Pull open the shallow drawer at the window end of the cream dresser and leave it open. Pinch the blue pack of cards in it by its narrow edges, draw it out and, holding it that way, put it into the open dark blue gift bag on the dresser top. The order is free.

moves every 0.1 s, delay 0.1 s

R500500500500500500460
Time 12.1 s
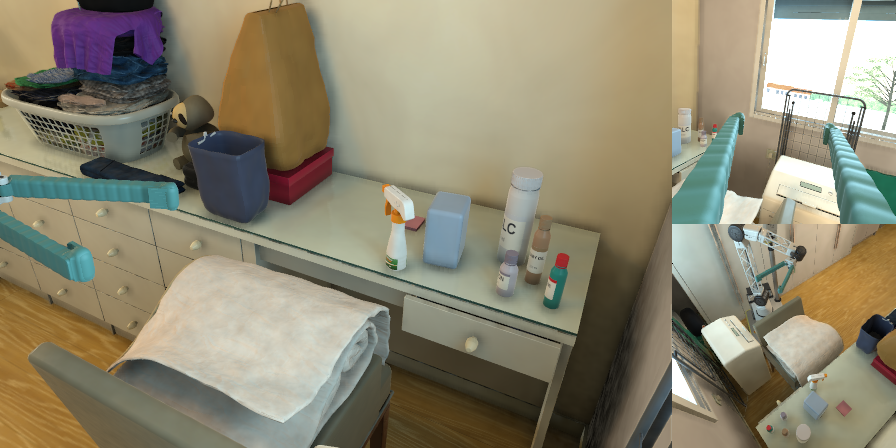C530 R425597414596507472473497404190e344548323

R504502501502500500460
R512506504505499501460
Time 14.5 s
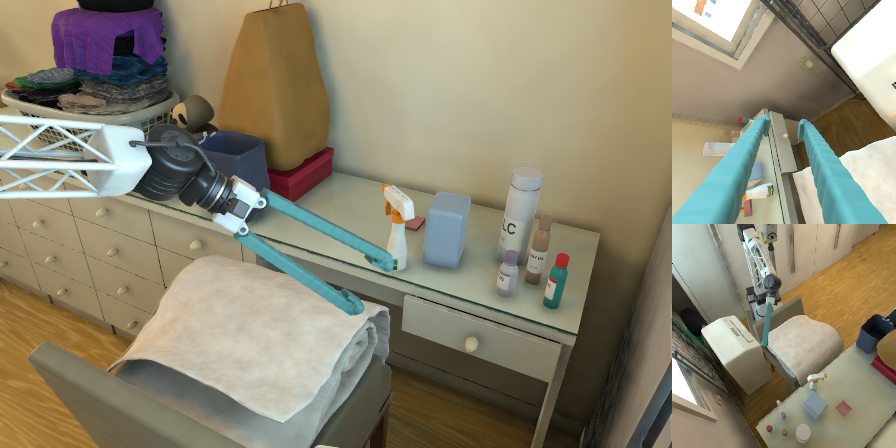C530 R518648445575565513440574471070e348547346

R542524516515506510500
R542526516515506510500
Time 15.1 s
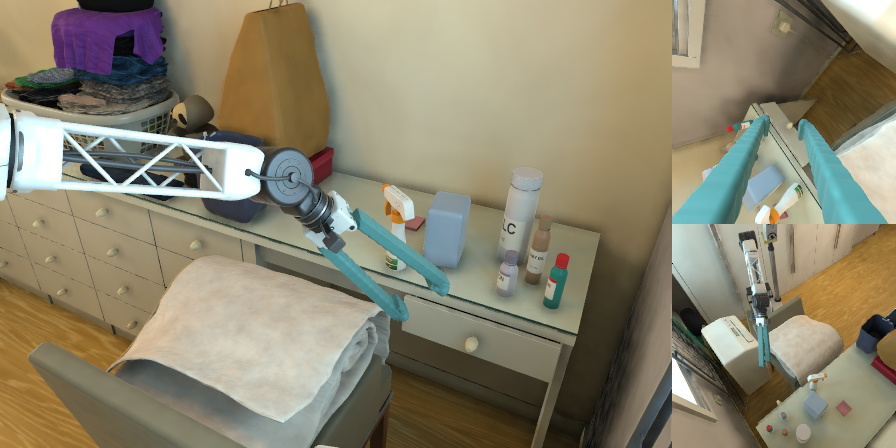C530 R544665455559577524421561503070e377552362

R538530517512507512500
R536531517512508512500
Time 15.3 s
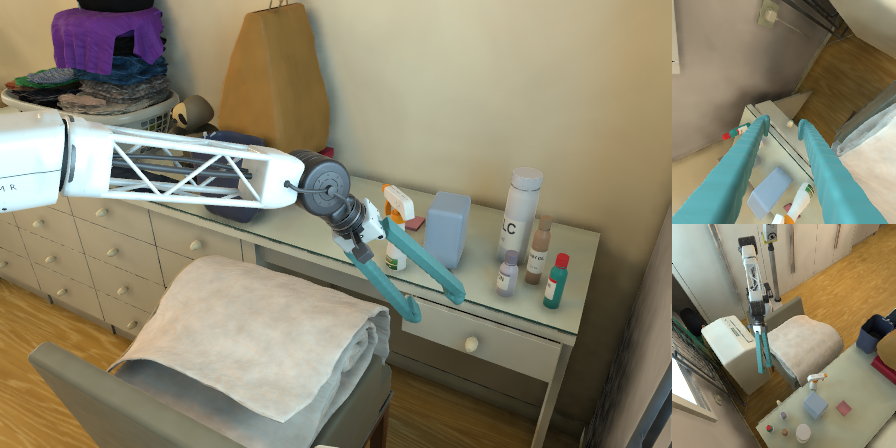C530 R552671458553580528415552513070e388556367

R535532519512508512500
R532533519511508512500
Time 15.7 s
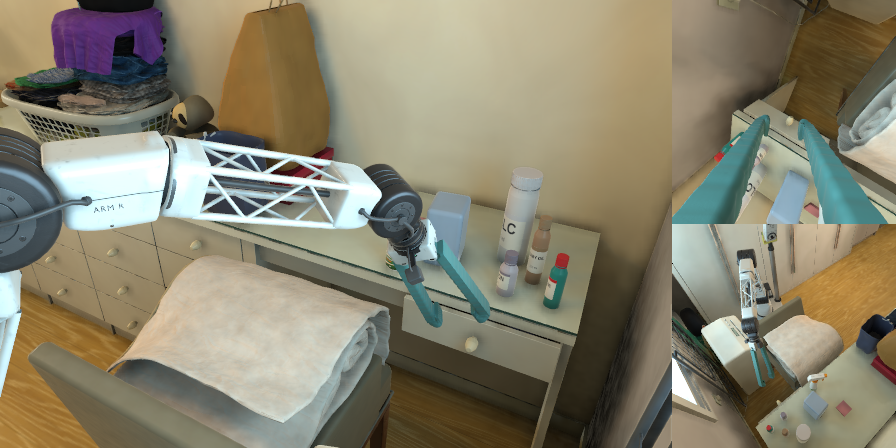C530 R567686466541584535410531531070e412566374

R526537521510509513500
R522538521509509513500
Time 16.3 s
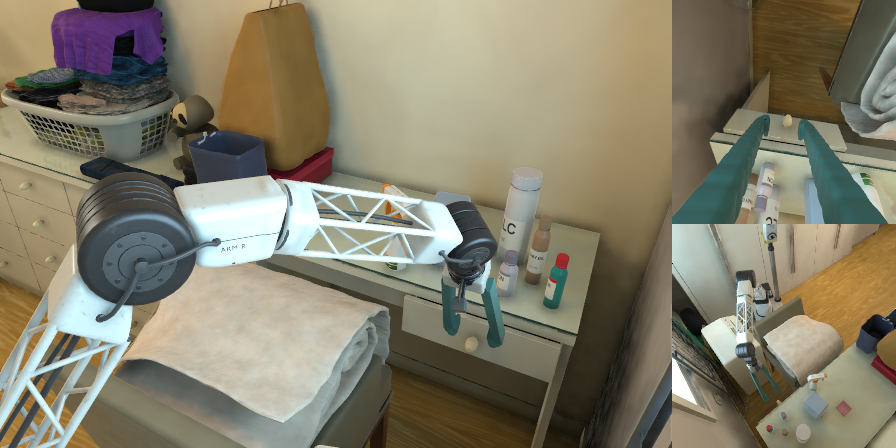C530 R579708478525587543413500549070e439582383

R500503502
hold
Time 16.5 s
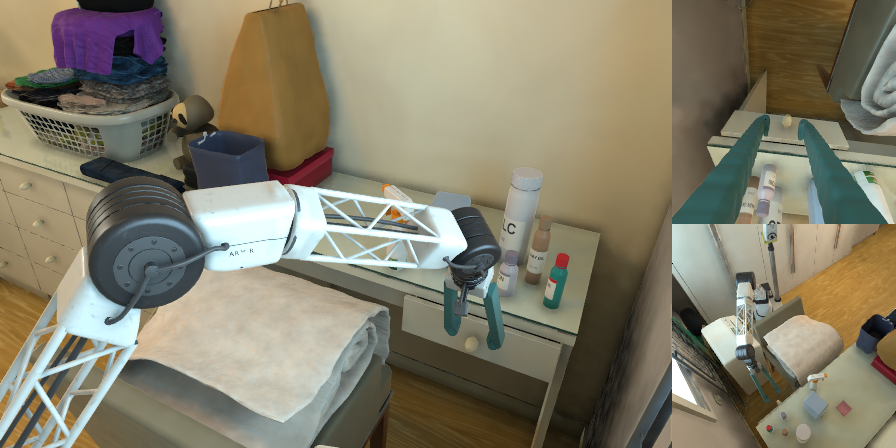C530 R579708478524587543413500550070e439583383

hold
R500505503500500500482
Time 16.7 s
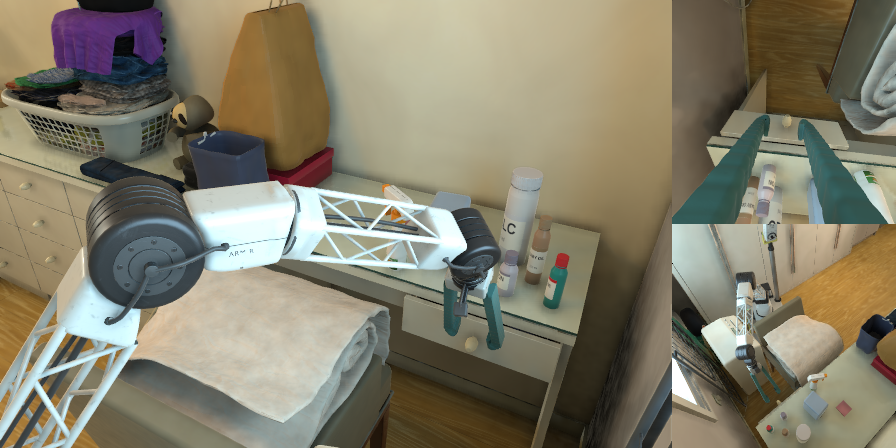C530 R579708478525587543413500550070e439583383

R501512506
R502521510
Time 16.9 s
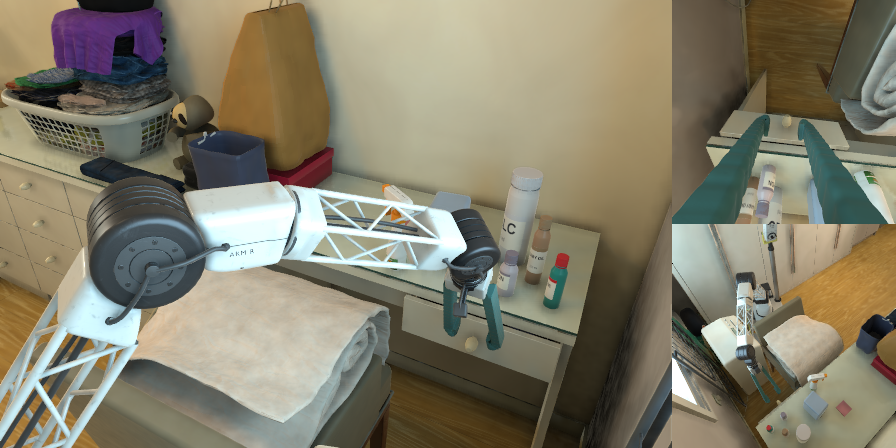C530 R579711479524587543413500550068e440584384

R502526513501500499500
R503531516
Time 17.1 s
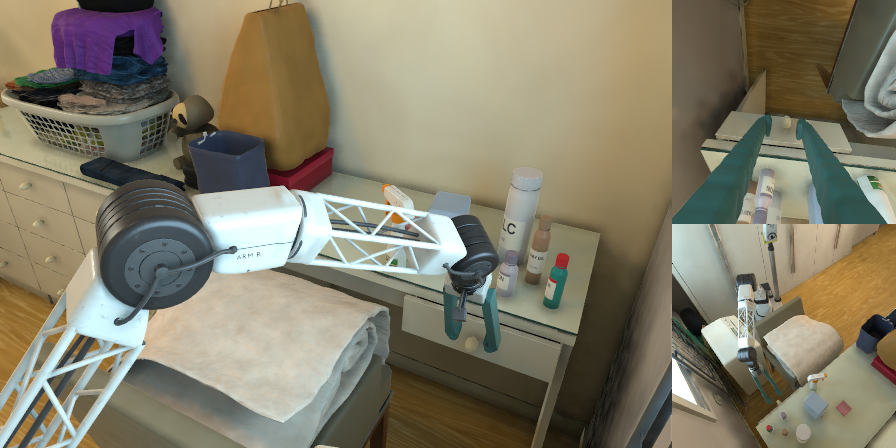C530 R580718483525587544413500550052e442586386

R504532516
R504528514
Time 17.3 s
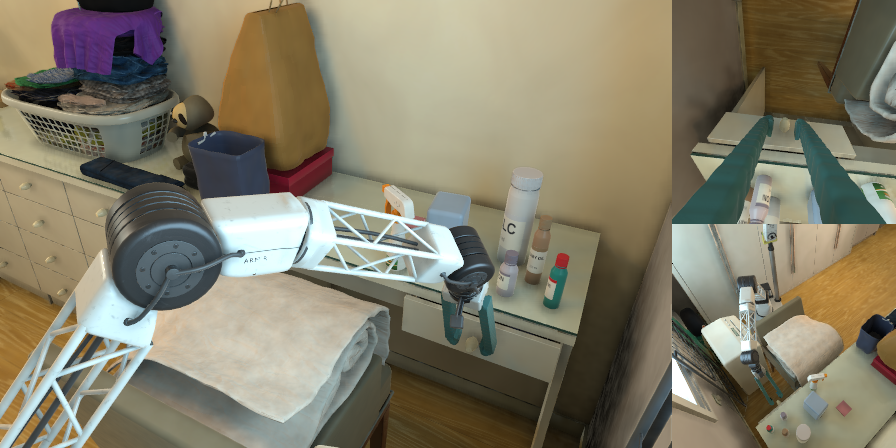C530 R581723486525587543413500550052e445589388

R504520510500500500460
R503514507500500500460
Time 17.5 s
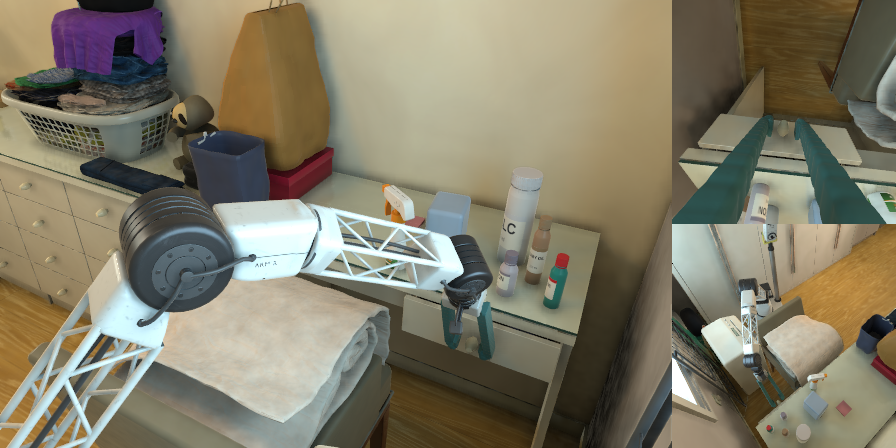C530 R581728488525587543413500550052e447591390

R503512506500500500460
R501504503
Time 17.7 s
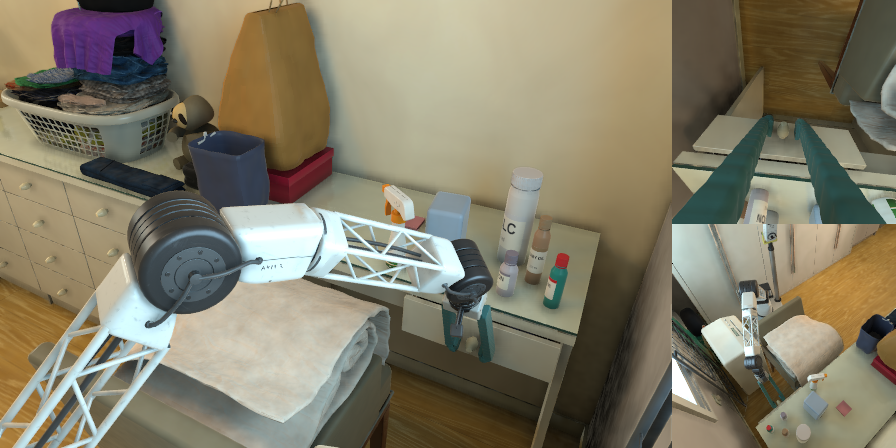C530 R582731489525587543413500550050e448593391

R500501501
R500500500500500500460
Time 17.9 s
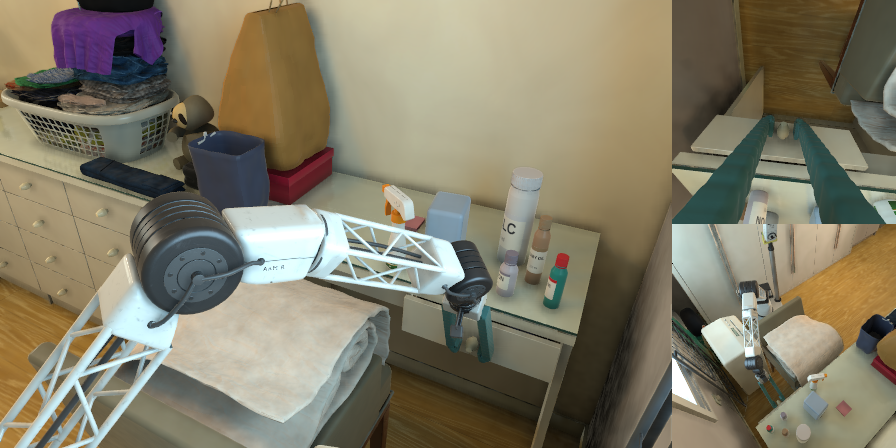C530 R582731489525587543413500550039e448593391

R500500500500500500461
hold
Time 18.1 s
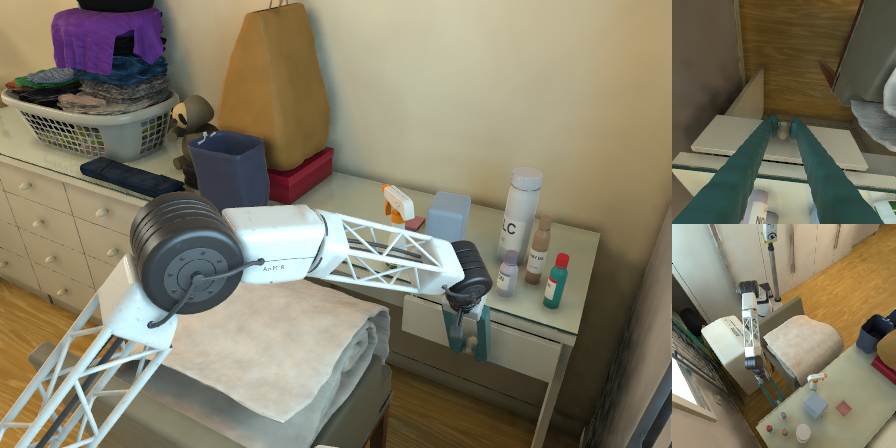C530 R582731489525587543413500550028e448593391

hold
hold
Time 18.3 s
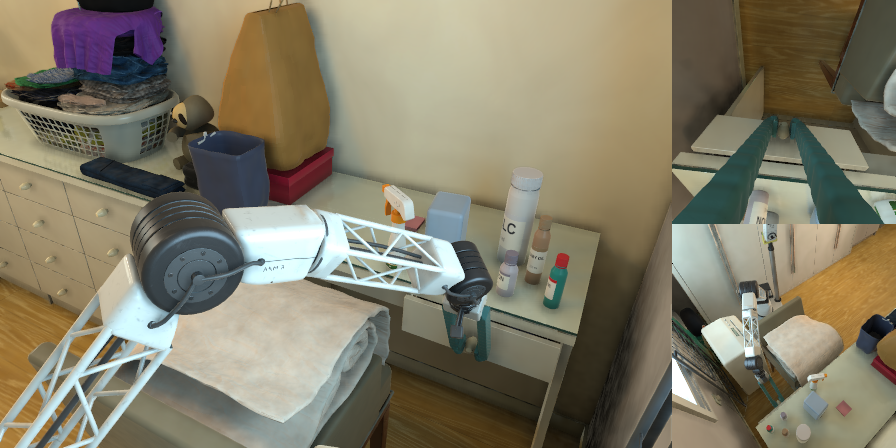C530 R582731489525587543413500550028e448593391

hold
hold
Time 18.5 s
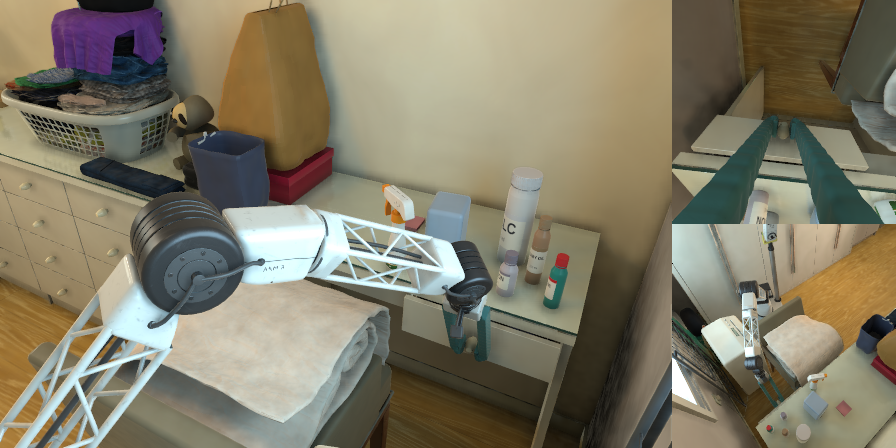C530 R582731489525587543413500550027e448593391

R497499497
R494499492
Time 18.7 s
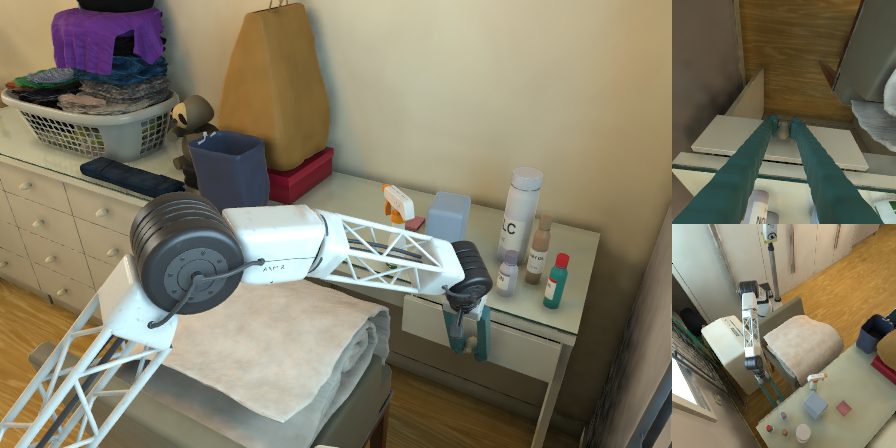C530 R582731489525587543413500550027e448592391

R490499484
R485499475
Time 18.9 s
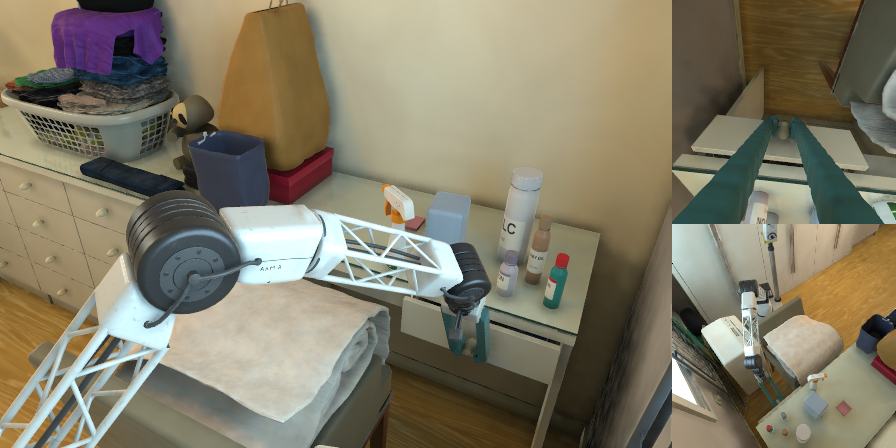C530 R581731486525586543413500550027e446591389

R481499468
R478499462
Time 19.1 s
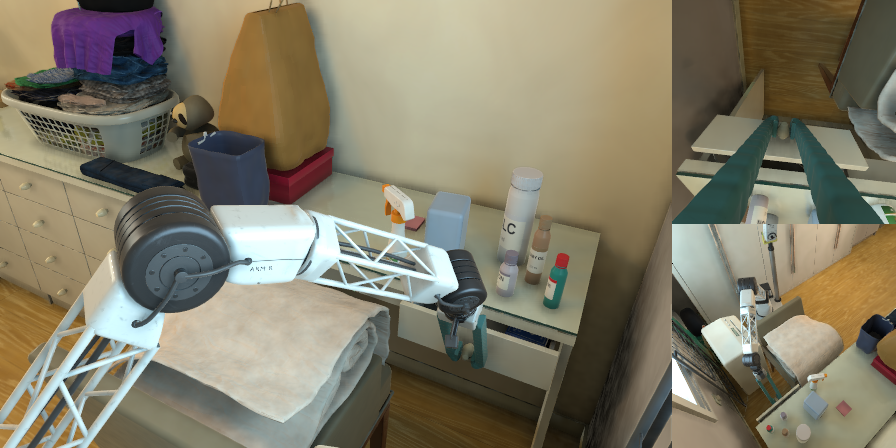C530 R576731478526586544413500550027e443587385

R476499459
R475499458
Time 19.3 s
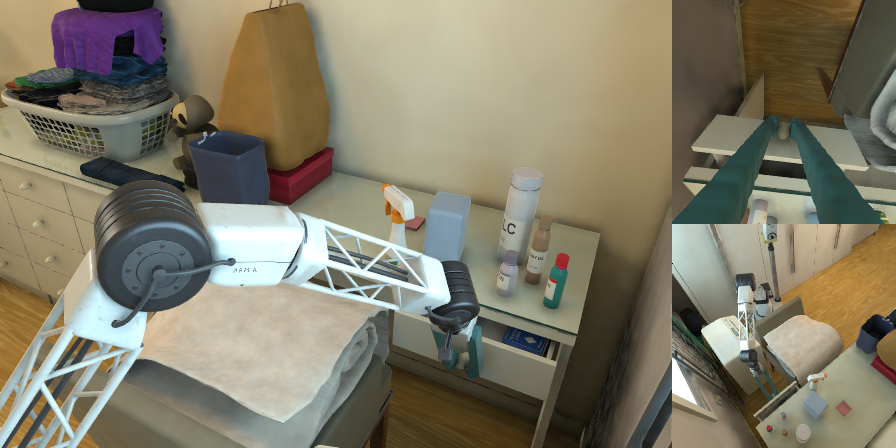C530 R572731471526586544413500550027e439582380

R476499459
R476499459499500501500
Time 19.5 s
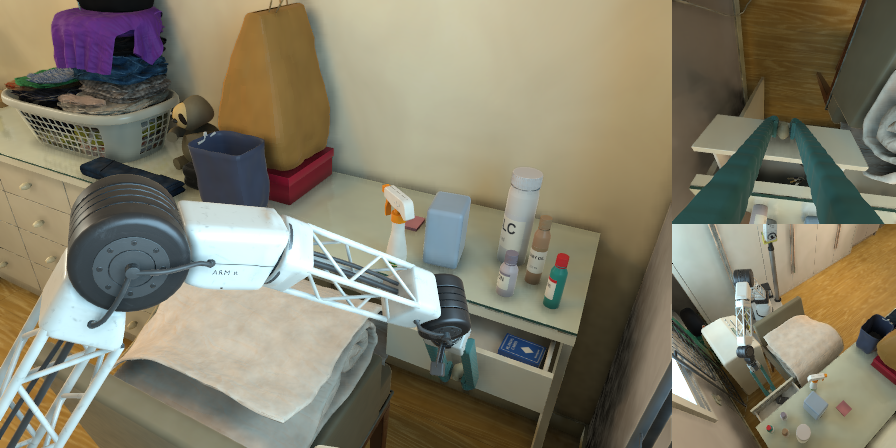C530 R567731463526586544413501550027e435578376

R476499459
R476499459
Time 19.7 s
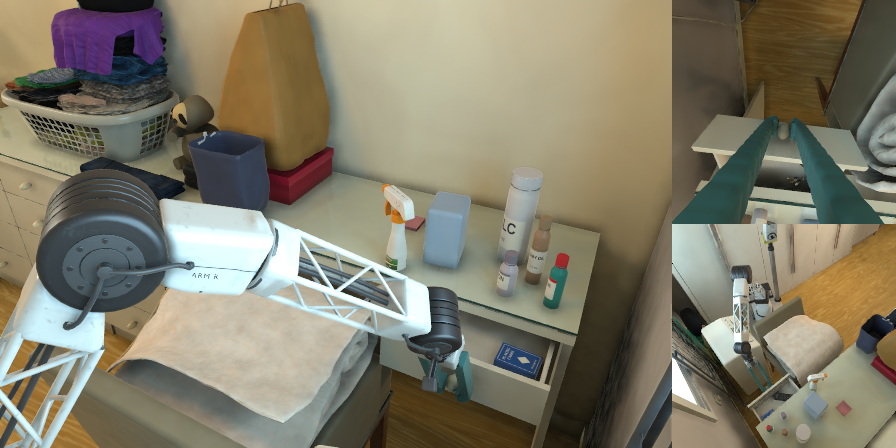C530 R562731454526586545413501550027e431574371

R476499459
R476499459
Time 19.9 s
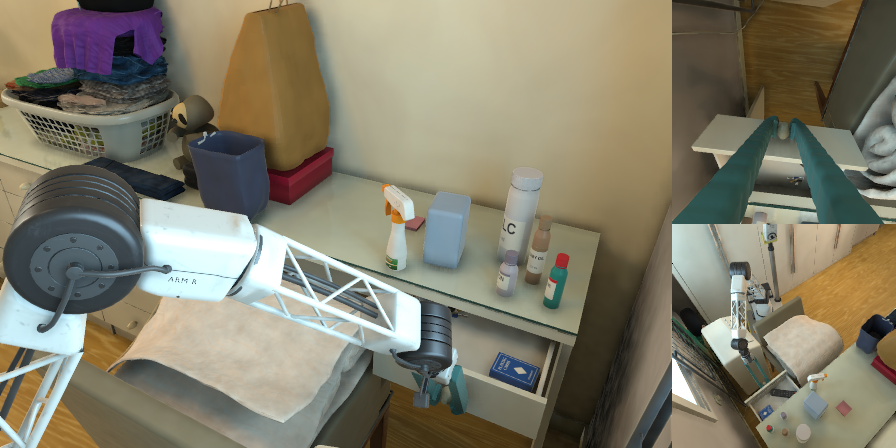C530 R557731445526586545413501550027e426571366

R477499462
R480499467
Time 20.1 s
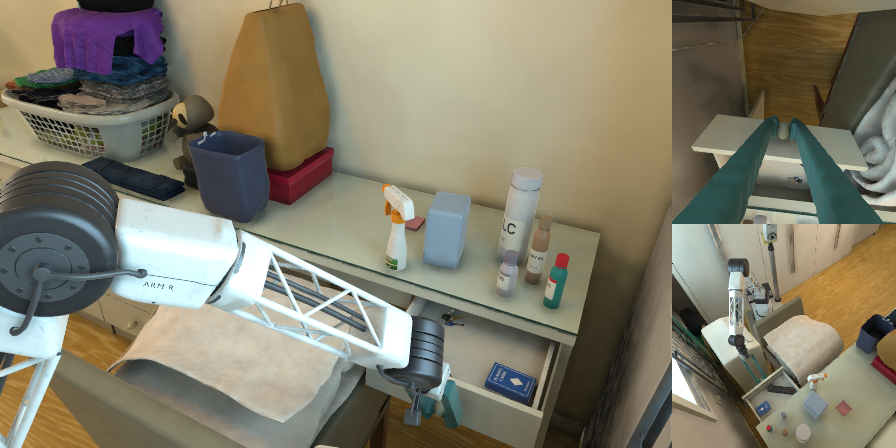C530 R552731437526586545413501550027e422568362

R484499474
R488499481
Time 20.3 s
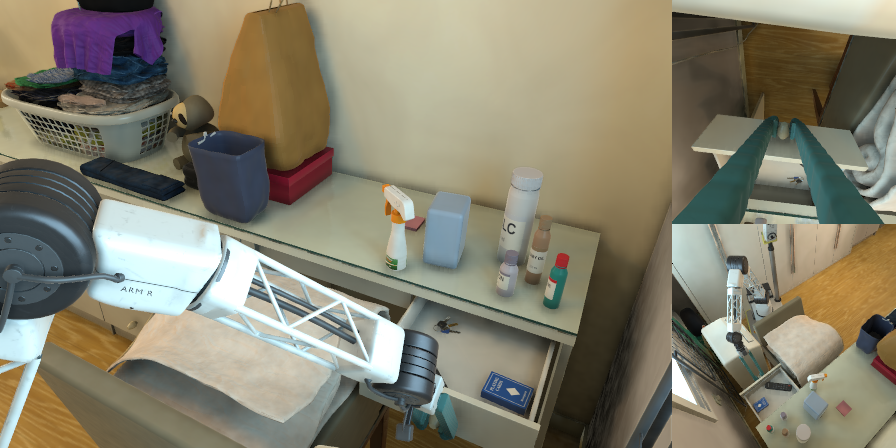C530 R548731430526586544413501550027e420567359

R492499489499500501540
R496499495499500501540
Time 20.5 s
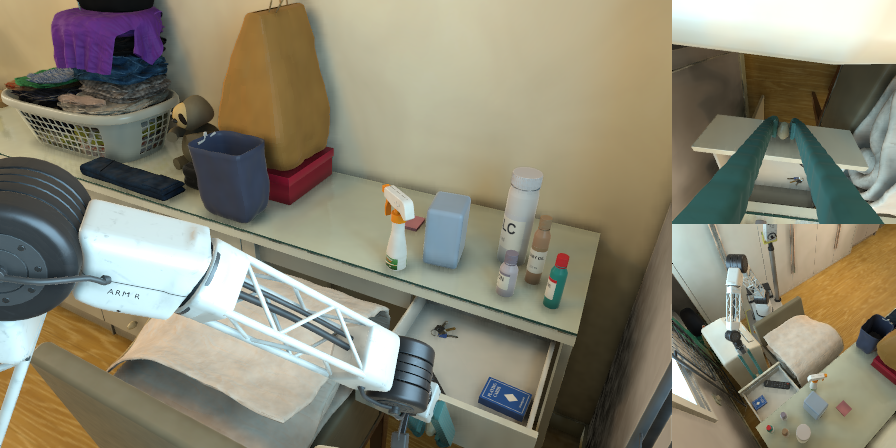C530 R548731428526586544413501550027e418566358

R498499498499500501540
R497499499500500501540
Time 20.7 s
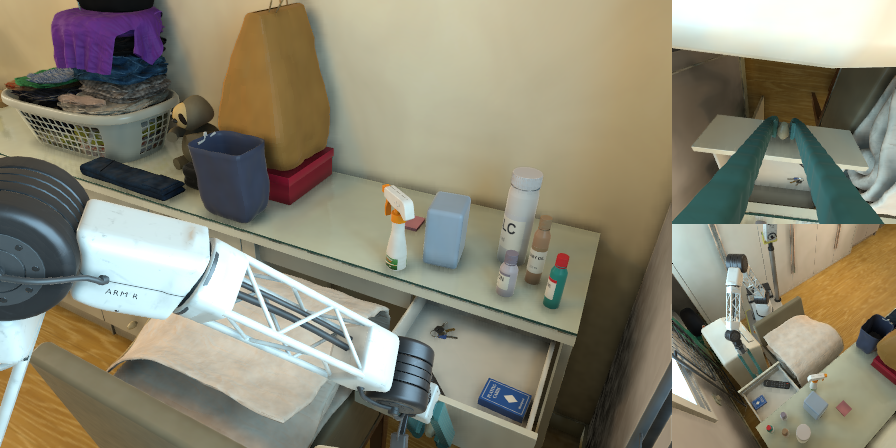C530 R547731428525586544413500550030e418566358

R498499500500500500540
hold
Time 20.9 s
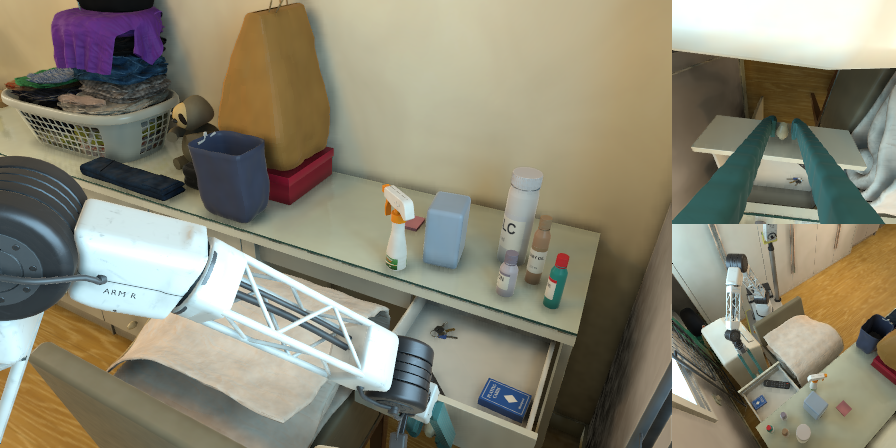C530 R547731428526586544413500550049e418565358

hold
R500500500
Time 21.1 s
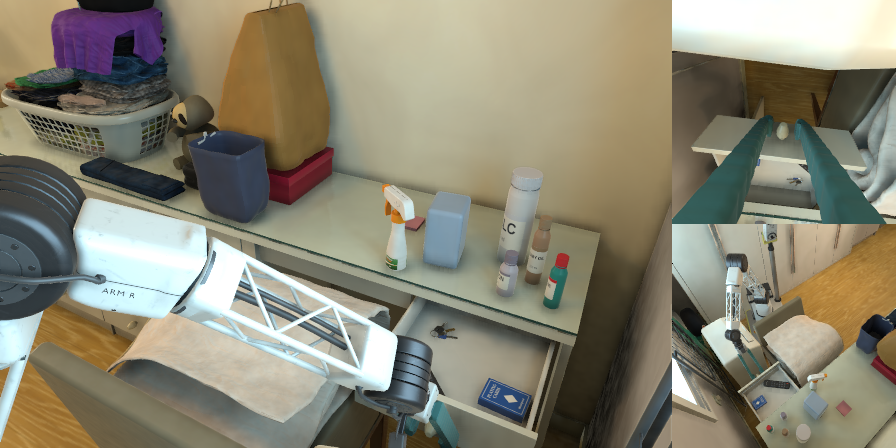C530 R547731428526586544413500550062e418566358

R500500500
hold
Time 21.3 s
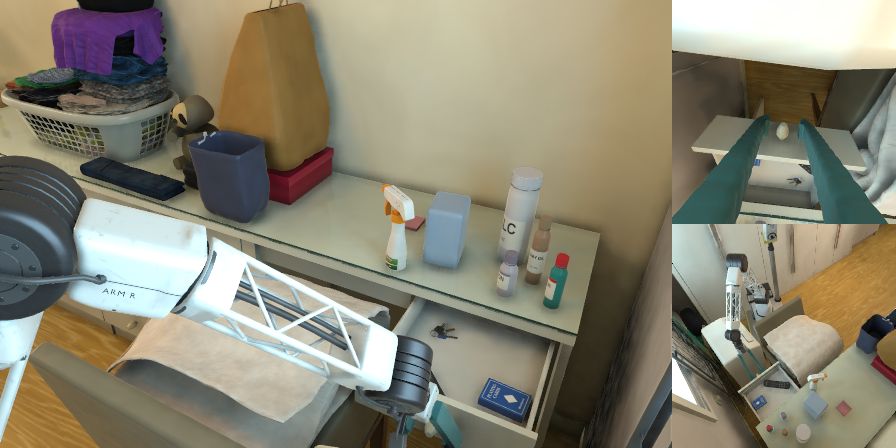C530 R547731428525586544413500550070e418566358

hold
R500500500
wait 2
R499492498
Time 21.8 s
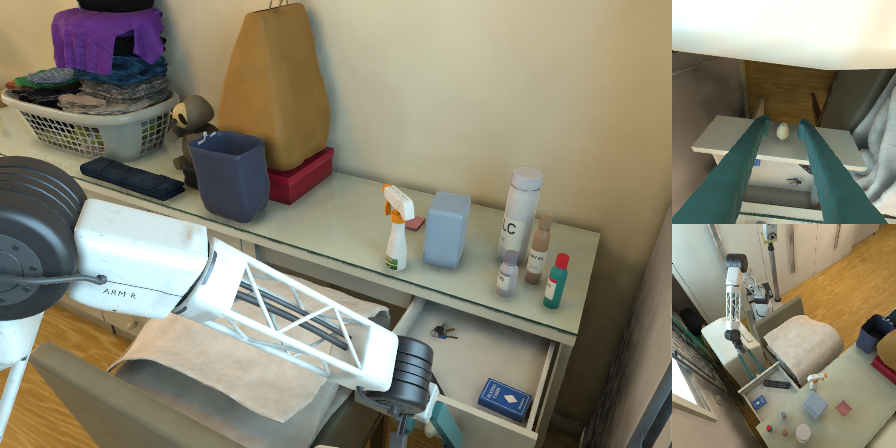C530 R547731428525586544413500550070e418566358

R498482497
R497468495500502501500
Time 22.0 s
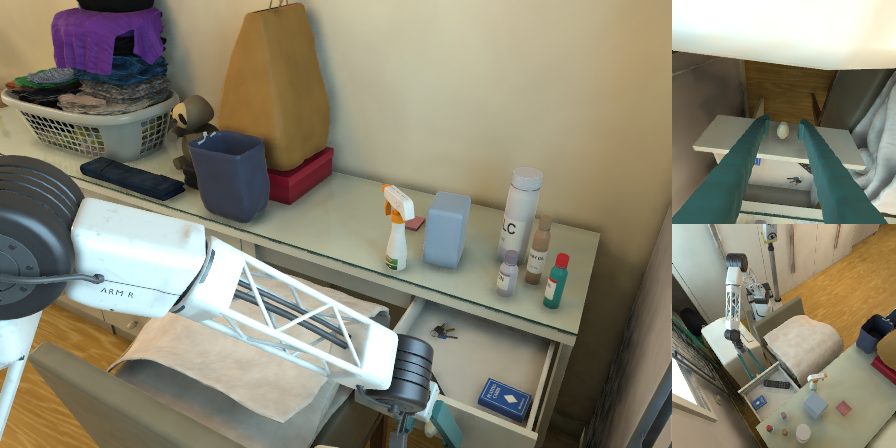C530 R546727427525586544413500550070e416564357

R497461494499505502522
R498459495498511503500
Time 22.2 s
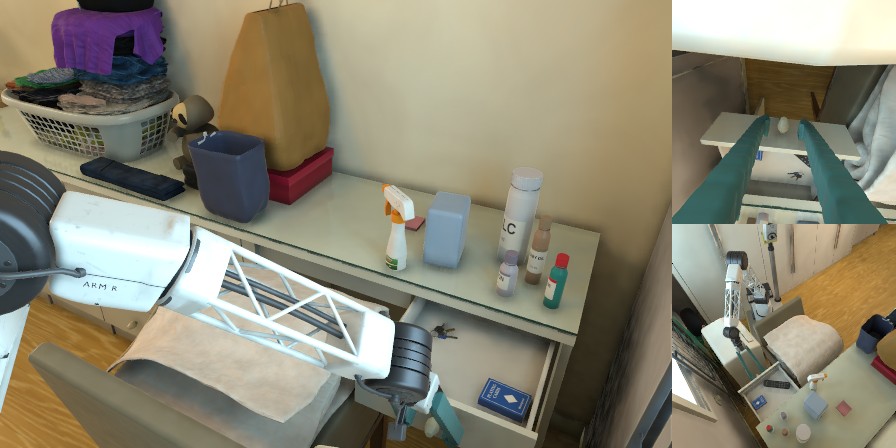C530 R546717426526587541416499555070e411562356

R499465499497516504500
R501467500497519505500
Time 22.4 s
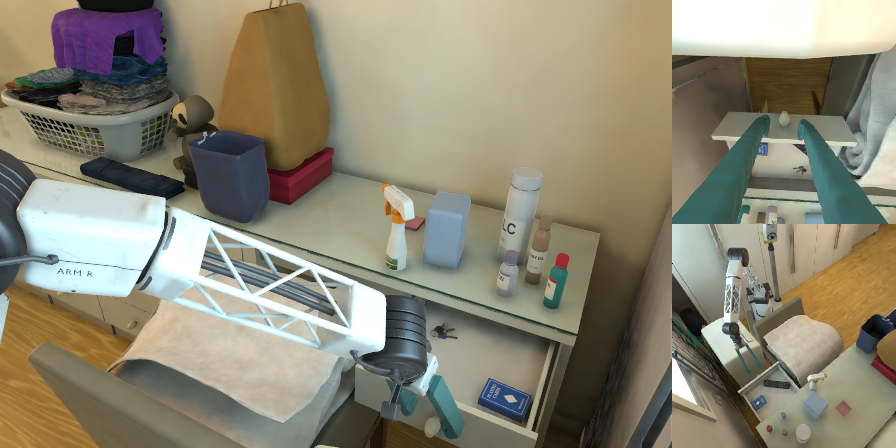C530 R545711426528588538422498562070e405560357

R504470504497520505500
R509472510497520504500
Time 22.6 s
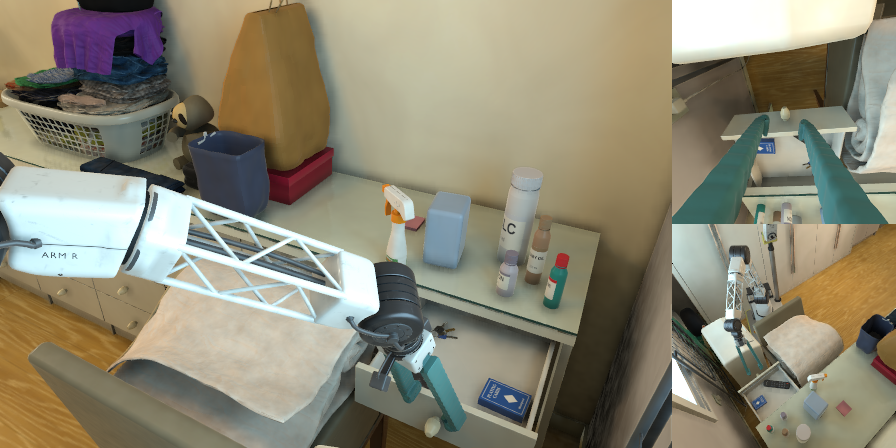C530 R546705426529590531432497573081e402559358

R514478517497520503500
R519487522498520502500
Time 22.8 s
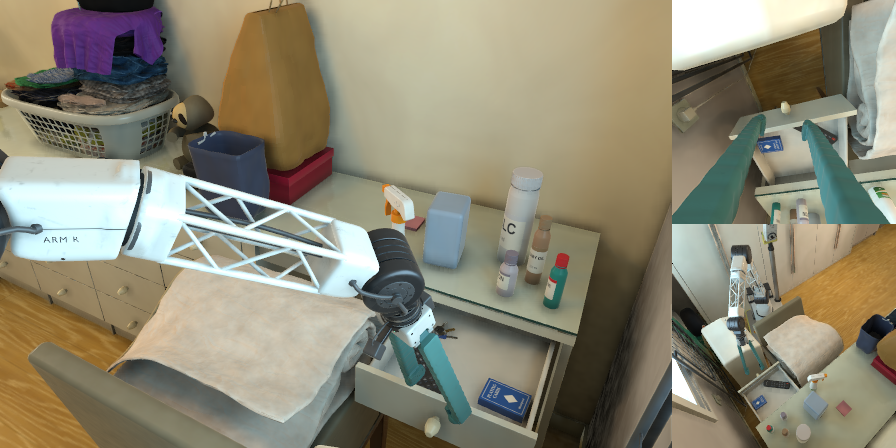C530 R549699429531592525444497583092e402559362

R521494526498521501500
R522497527498522500500
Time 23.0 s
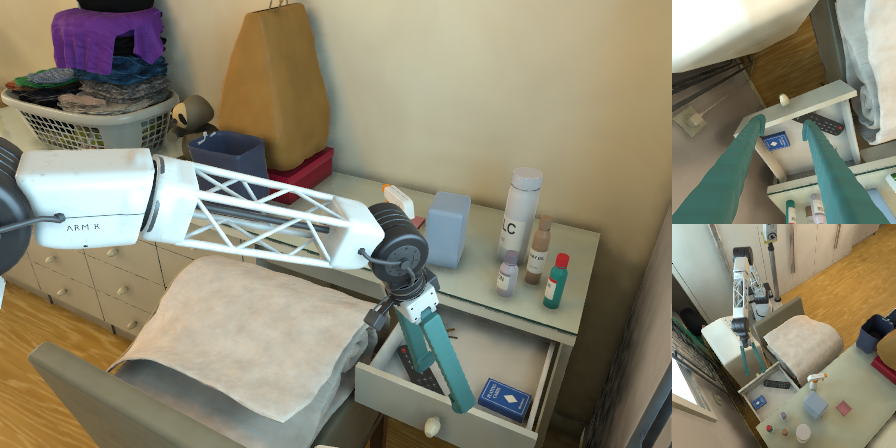C530 R554698435533593518457498590092e406562367

R523501529498522499500
R524505529499523499500
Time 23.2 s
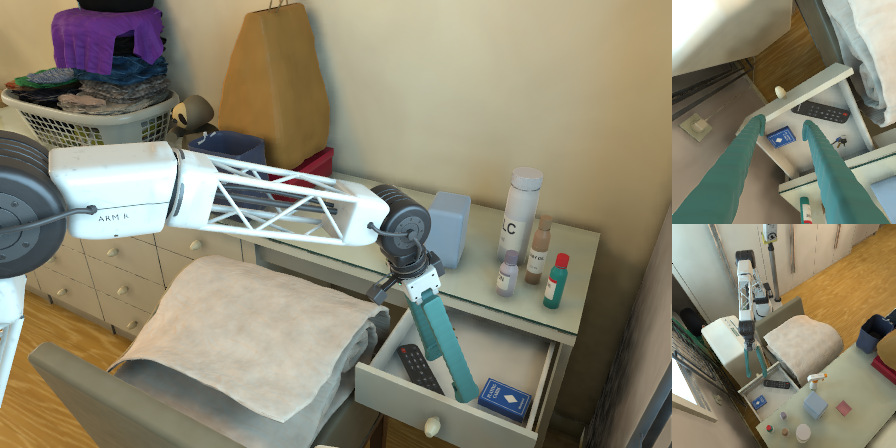C530 R559698441535593510473500596092e411565375

R525507531499524498500
R527508532499525497500
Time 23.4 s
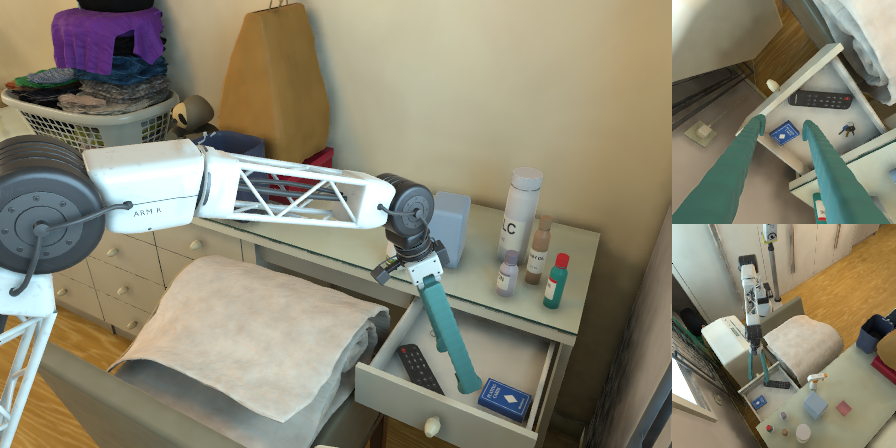C530 R564699447537593502490501600092e417570383

R528509533499526496500
R529513530499526494500
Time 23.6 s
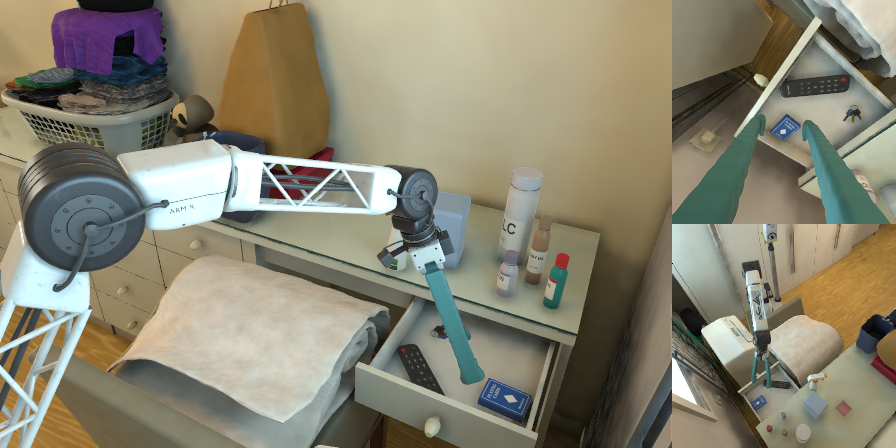C530 R570701454538592494510503599092e424577393

R529517526499526493500
R526523515499524493500
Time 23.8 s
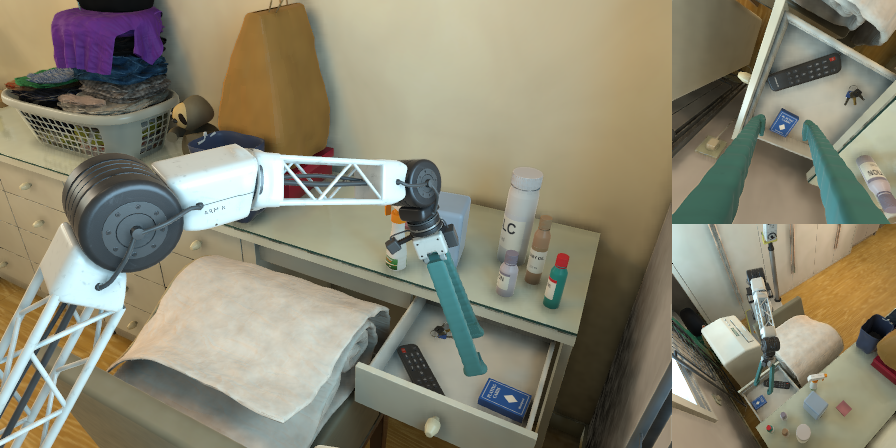C530 R576704460539591485529503596092e431585403

R522527503500521493500
R519530494500516493500
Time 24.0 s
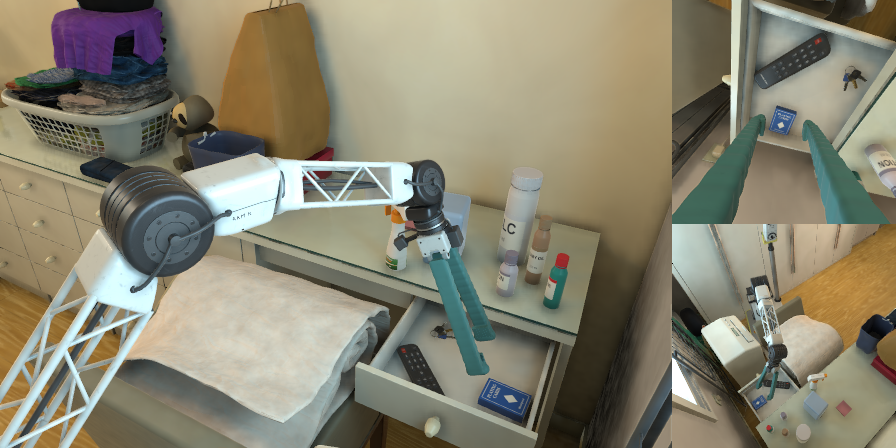C530 R581710461540589478544502590092e437593410

R517533489500513494500
R513529490500507496500
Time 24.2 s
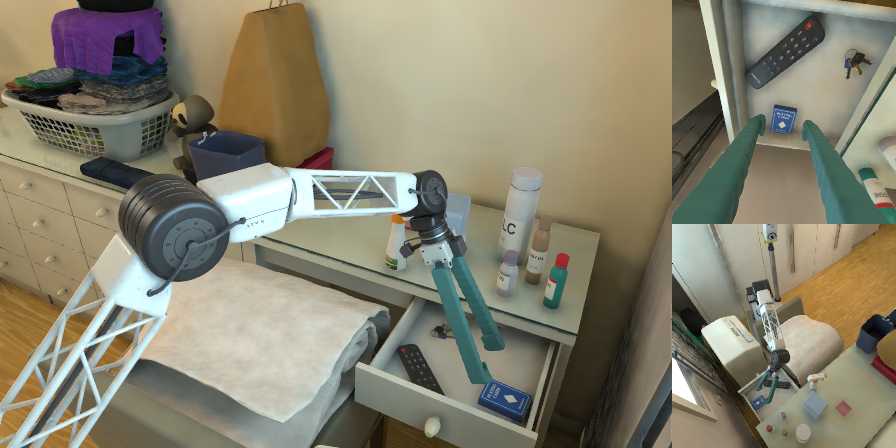C530 R585717459541587474553500585092e441597412

R509520493500502498500
R505509497
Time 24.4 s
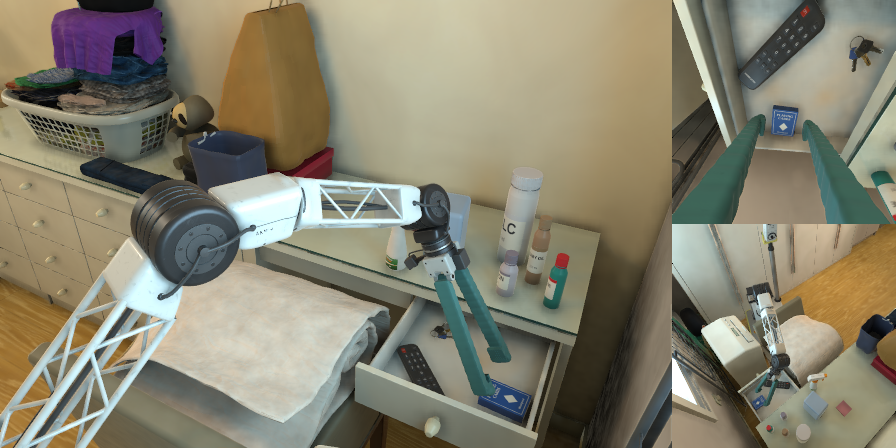C530 R587722457542587473555500583092e442598413

R502505498
hold
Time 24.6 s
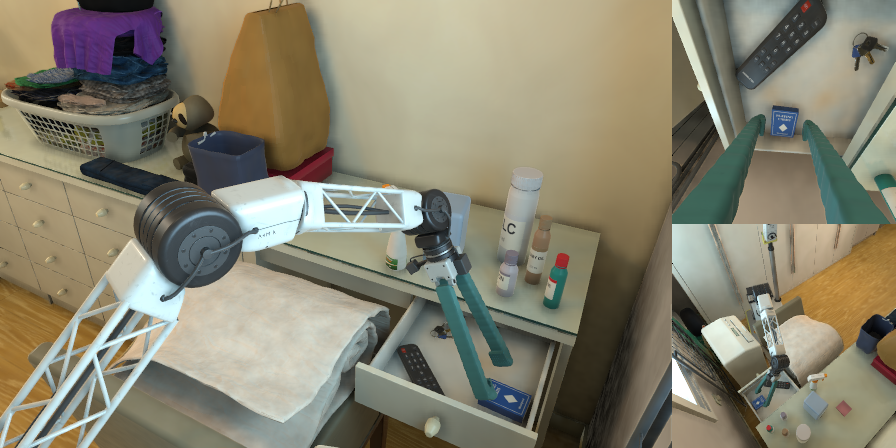C530 R588723457542587473555500584092e443599413

hold
R502504498
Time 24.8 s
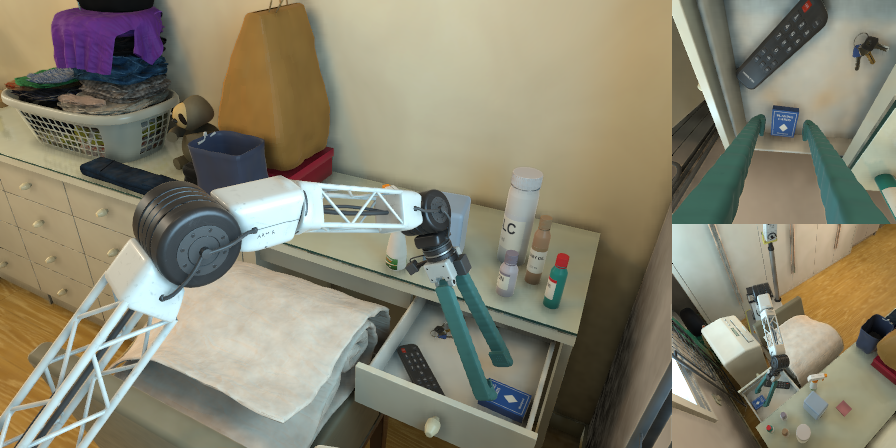C530 R588723457542587473555500584092e443598413

R505509496
R508514494
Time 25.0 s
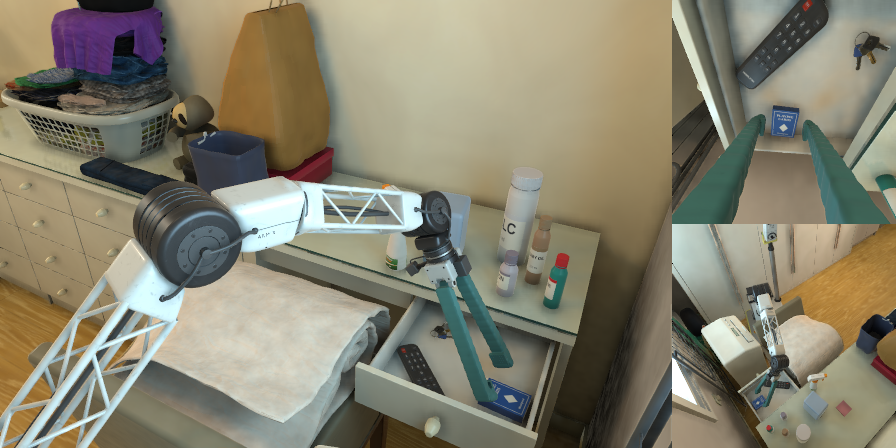C530 R589725456542587473555500584092e444599413

R508515494
R507514495
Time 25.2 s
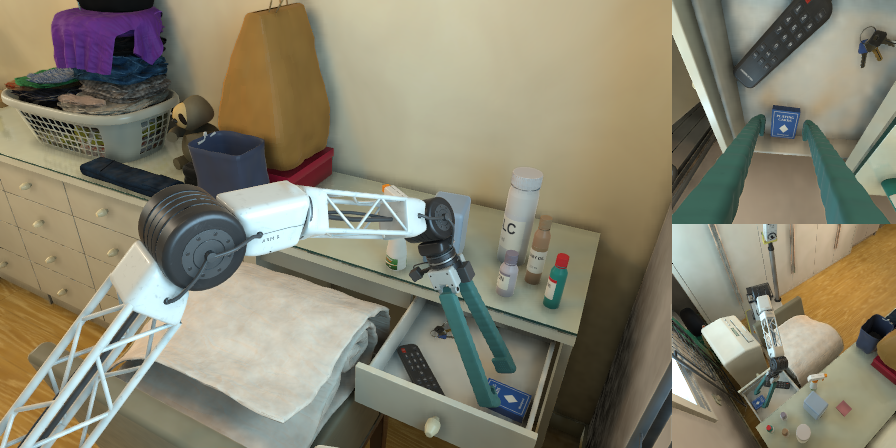C530 R590728454542587473555500584092e445601412

R505512497499500500476
R504510497
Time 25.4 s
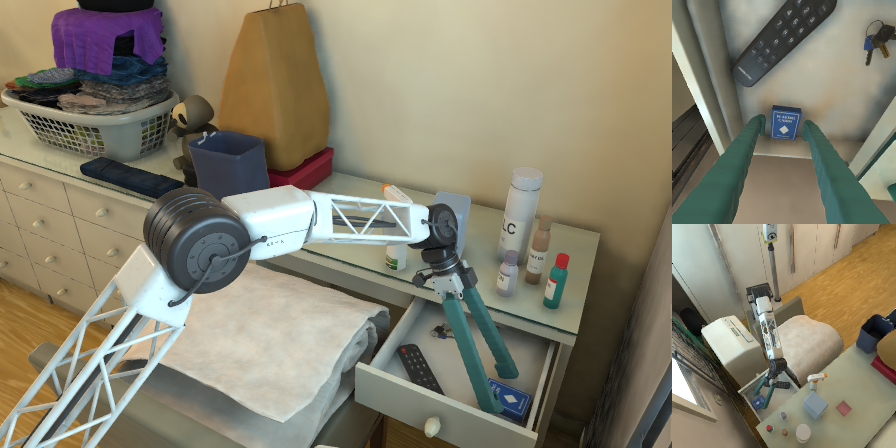C530 R592731454542587472555500584092e447602413

R504509498
R503504498
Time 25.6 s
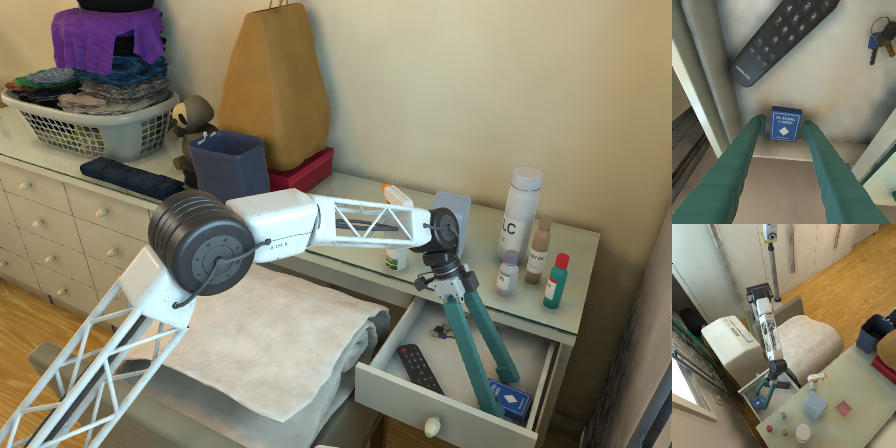C530 R593733453542587472555501583091e448603413

hold
hold
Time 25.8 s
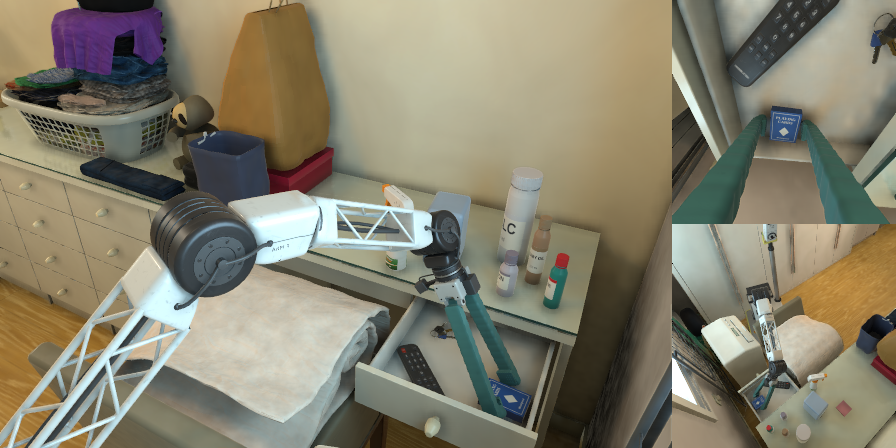C530 R593733453542587472555500584073e448603413

hold
hold
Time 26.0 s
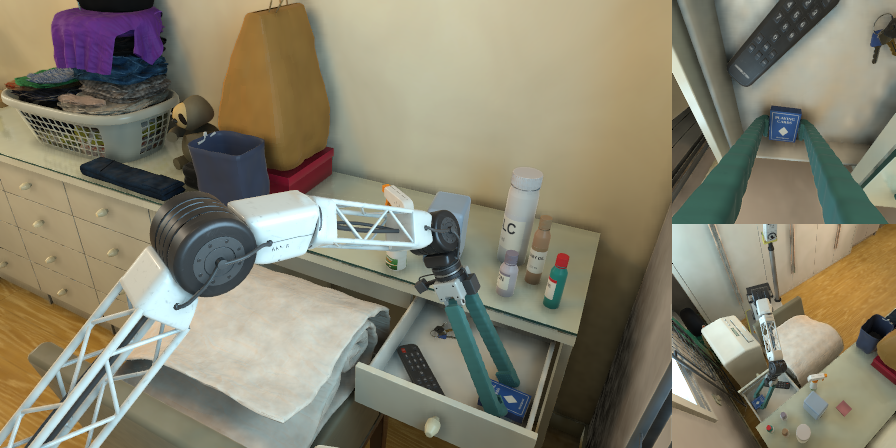C530 R593733453542587472555500584071e448603413

hold
R498494499500500500495
R495487498
